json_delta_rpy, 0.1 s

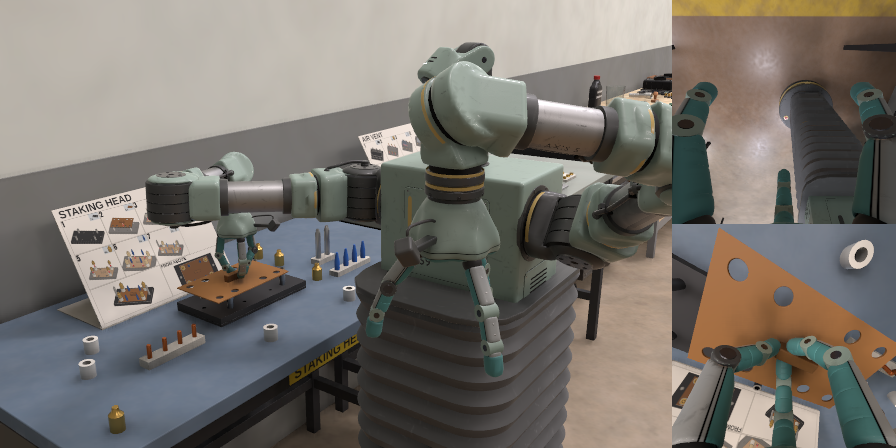R 68 -568 119, 0 0 -100, 100 -1 0, 10, tips 0 -13 146, 11 6 146, -13 7 146. L 487 229 365, 0 0 -100, 51 -86 0, 142, tips 0 82 147, 71 -41 147, -71 -41 147. Base. Camera 1087 565 698, -74 -61 -30, -63 78 -2

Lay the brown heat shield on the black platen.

{"right": {"position": {"x": -19.4, "y": -15.7, "z": 2.7}, "grip": 0.10}}
